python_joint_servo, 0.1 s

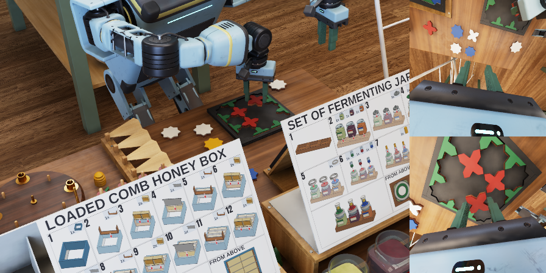R joints 129 7 -100 99 -83 81 -38, 430 41 56, 0 -1 -100, -78 -62 0, 42. L joints 139 32 -87 81 103 -105 -46, 563 193 241, 1 1 -100, -99 13 0, 34. Torso joints 357. Base. Camera 1609 -983 1132, -65 45 -62, 61 79 -6
right.servo_j([2.255, 0.115, -1.740, 1.723, -1.448, 1.408, -0.661])
right.gripper.move(0.042)
left.servo_j([2.420, 0.558, -1.510, 1.418, 1.794, -1.840, -0.810])
left.gripper.move(0.034)
torso.move(0.357)
base.move(0.000, 0.000, 0.000)

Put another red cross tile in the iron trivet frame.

right.servo_j([2.240, 0.094, -1.768, 1.741, -1.465, 1.375, -0.593])
right.gripper.move(0.040)
left.servo_j([2.409, 0.560, -1.514, 1.422, 1.791, -1.833, -0.810])
torso.move(0.361)
